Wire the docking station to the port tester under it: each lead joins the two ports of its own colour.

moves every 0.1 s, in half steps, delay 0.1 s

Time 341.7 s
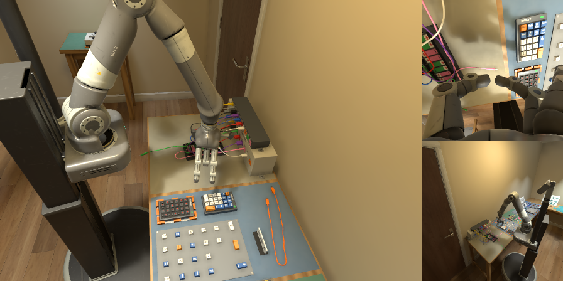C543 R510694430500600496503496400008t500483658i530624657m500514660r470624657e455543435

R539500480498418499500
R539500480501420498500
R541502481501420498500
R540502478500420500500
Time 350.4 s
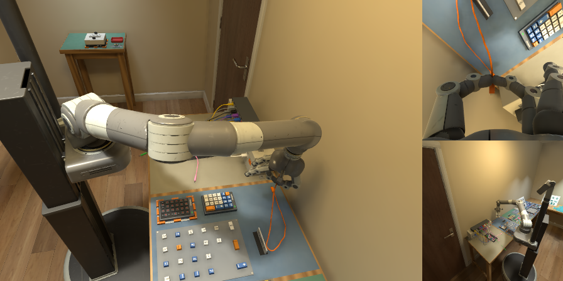C543 R576680395500599510416494554000t500488658i530609669m500509660r470608669e485596355

R501396510509524494500i500501499m500486492r500501499
R501396510507524493500t500509495m500486491
R501396510507524493500m500485491
R502394511507522493500t500510494i500499500m500484490e472460499
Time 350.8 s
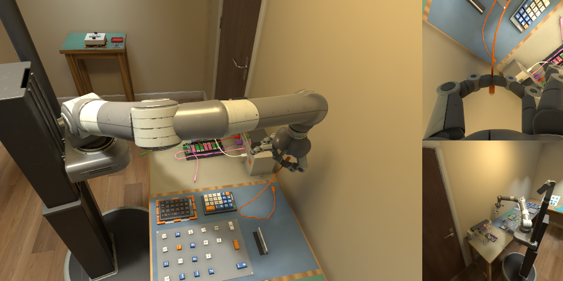C543 R576654398509598516429495570000t500488658i530610668m500509660r470610668e477582354

R502396511507522493500i500499501r500499501
R502398511507522493500t500511494i500499501m500483489
R505396515505520492500t500511493i500499501m500482488r500498501
R505396518505518492500e484462521
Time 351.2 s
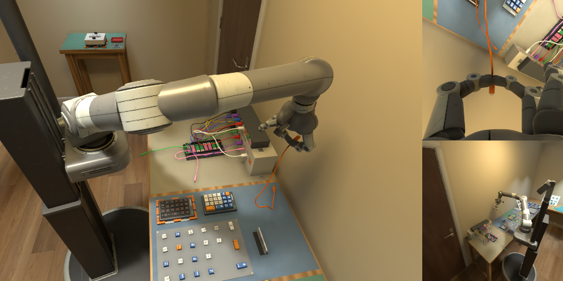C543 R577633400517597518440495580000t500489658i530609669m500509660r470609669e473575355

R506396520504516493500t500512492i500498501m500480487r500498501e489468524
R509398520503514492500e494466532
R509398523503514492500t500513492i500497502m500479486r500498501e494464536
R508398521503516492500e496466540
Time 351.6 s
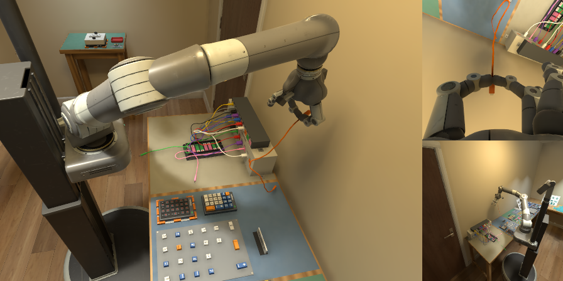C543 R579610404525595519450496587000t500489658i530607670m500509660r470607670e470567361

R508398521503516492500t500514491i500498501m500478485r500498502e499468542
R509398520503514492500i500498501m500477484r500498501e502472546
R509398523503514492500t500515490i500498501m500476483r500498502e505474553
R509400523503514492500e508478559
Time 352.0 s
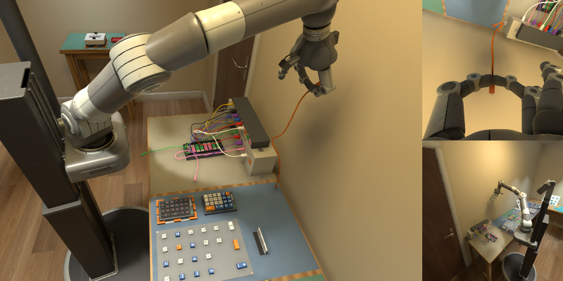C543 R581587409532593518461496592000t500489658i530604671m500509661r470604671e470560370

R509406520503514492500t500516489i500498501m500475482r500498501e511482561
R506422516502512494500e512488555
R504444512499508494500t500517489i500498501m500473481e510492544
R503468507499506497500t500517488i500498501m500473480r500498501
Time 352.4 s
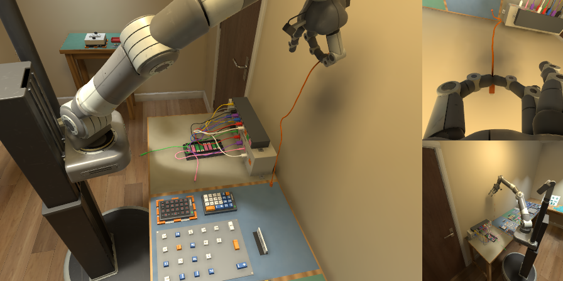C543 R582568413539591516469496595000t500489658i530603672m500509661r470602673e472556383

Rt500518488i500498501m500472479
hold
Rt500519487i500498501m500471478r500498501
Rt500519486i500497502m500470477r500498501
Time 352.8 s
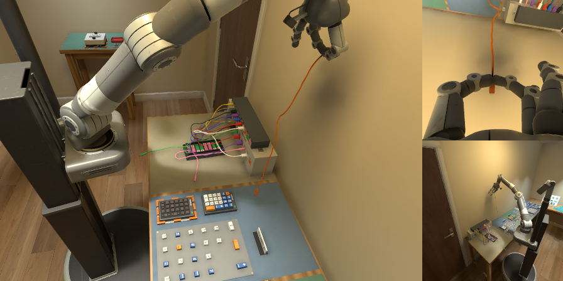C543 R582565414539591515471497596000t500489659i530601673m500509661r470601673e473555387

Rm500469476r500497501
Rt500520485i500497501m500468475
hold
Ri500498501m500467474r500499501
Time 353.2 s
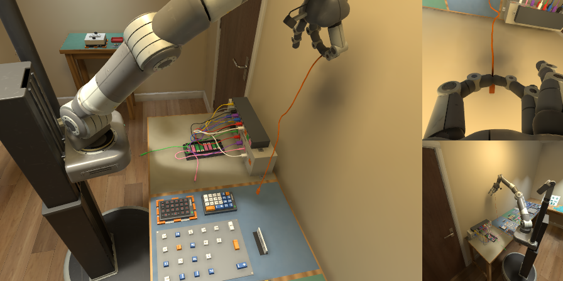C543 R582565414539591515471497596000t500489659i530597675m500509661r470597675e473555387

Rt500521484m500467473r500498501
hold
hold
Ri500498501r500499501
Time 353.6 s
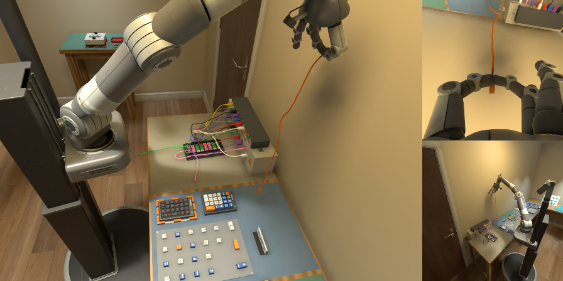C543 R582565414539591515471497596000t500489659i530596676m500509661r470596676e473555387

hold
hold
hold
hold
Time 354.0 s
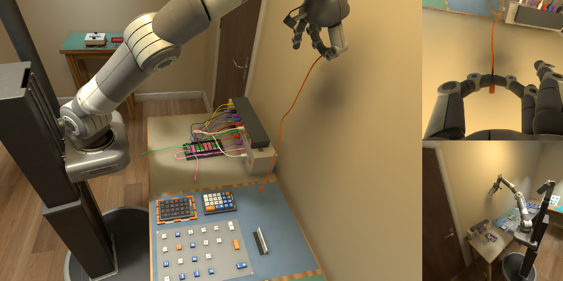C543 R582565414539591515471497596000t500489659i530595676m500509661r470595676e473555387

hold
hold
hold
hold
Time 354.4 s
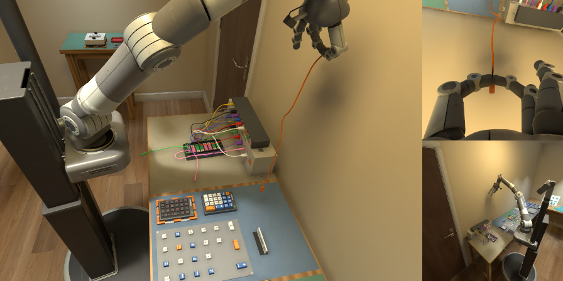C543 R582565414539591515471497596000t500489659i530595676m500509661r470595676e473555387

hold
hold
hold
hold
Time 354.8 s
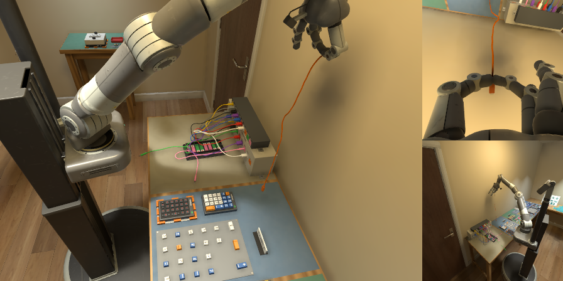C543 R582565414539591515471497596000t500489659i530595676m500509661r470595676e473555387

hold
hold
hold
hold
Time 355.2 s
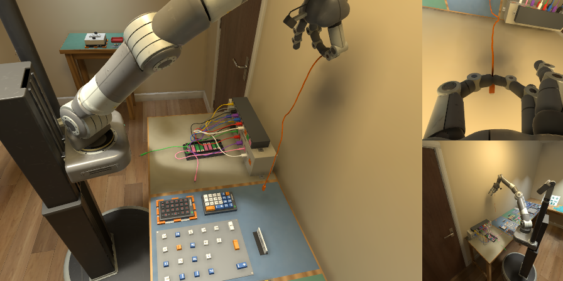C543 R582565414539591515471497596000t500489659i530595676m500509661r470595676e473555387

hold
hold
hold
hold
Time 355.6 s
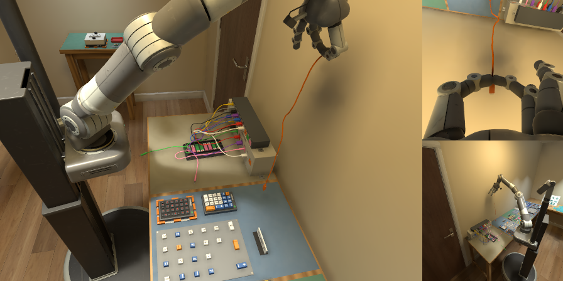C543 R582565414539591515471497596000t500489659i530595676m500509661r470595676e473555387

hold
hold
hold
hold
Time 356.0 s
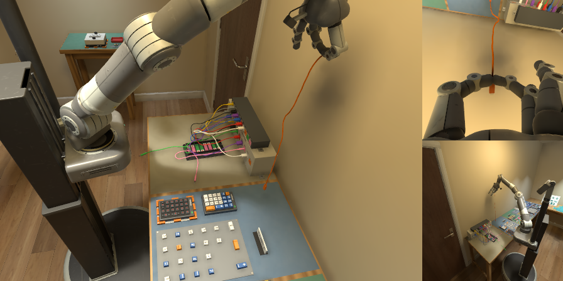C543 R582565414539591515471497596000t500489659i530595676m500509661r470595676e473555387

hold
hold
hold
hold
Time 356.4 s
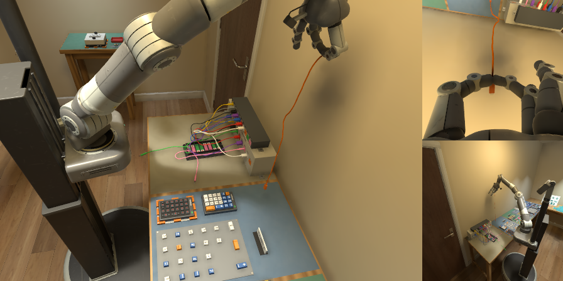C543 R582565414539591515471497596000t500489659i530595676m500509661r470595676e473555387

hold
hold
hold
hold
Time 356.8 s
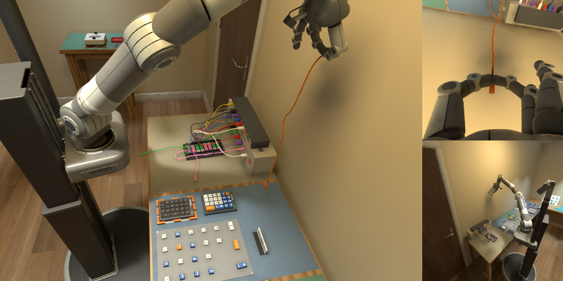C543 R582565414539591515471497596000t500489659i530595676m500509661r470595676e473555387

hold
hold
hold
hold
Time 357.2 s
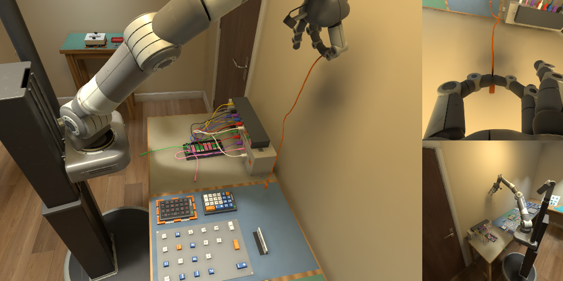C543 R582565414539591515471497596000t500489659i530595676m500509661r470595676e473555387

hold
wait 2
R497498501
R493498500
R484496499
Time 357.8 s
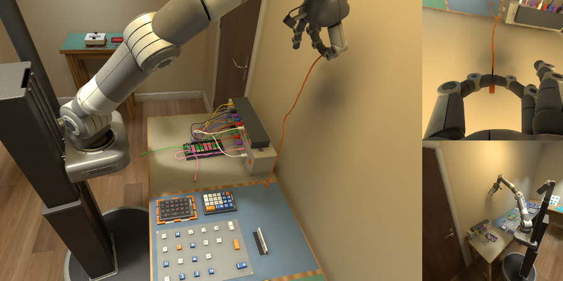C543 R582565414539591515471497596000t500489659i530595676m500509661r470595676e473555387

R475496498
R468496499499500502500
R462494497
R456492498501500503500
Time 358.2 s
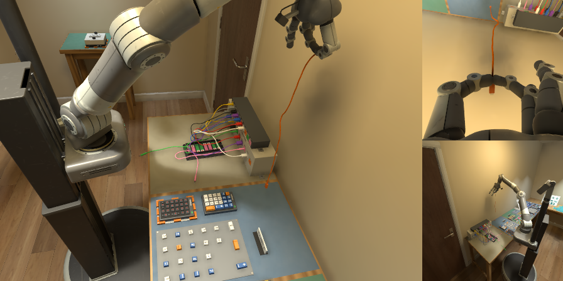C543 R576564413539591515471497596000t500489659i530595676m500509661r470595676e468552383

R447492497500500504500
R440490498500498504500e451478476
R433490498500498504500e447478476
R426490498498500506500e439476480
